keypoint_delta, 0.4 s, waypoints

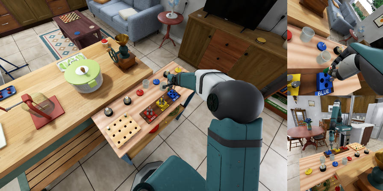R 180 678 516, 5 100 1, -8 0 100, 2, tips 15 34 124, 16 58 125, 7 45 63. Base. Head 50 57. Camera 805, 0 84 54, 100 0 0

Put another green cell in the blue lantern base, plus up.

R525513514500500505501500496t501510497i502491497m500500500 B500500500
